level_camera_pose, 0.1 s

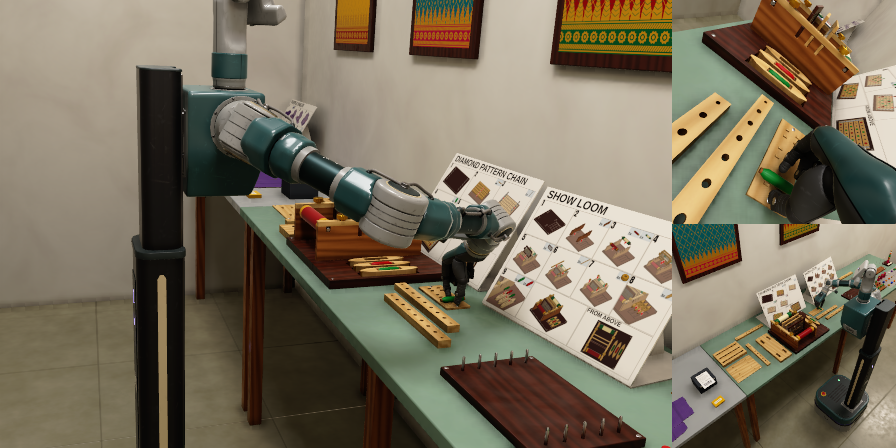R 287 526 1453, 0 100 0, -32 0 95, 12, tips 15 27 124, 15 66 125, 7 43 74, -10 40 66, -21 39 59. Base. Camera 1348, 1 25 97, 100 -5 0
R572631613500600500468500595012t500500500i500500500m500500500r500500500l500500500 B500500500

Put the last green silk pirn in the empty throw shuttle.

R572631613500600500468500595008t500505500i500497500l500500499
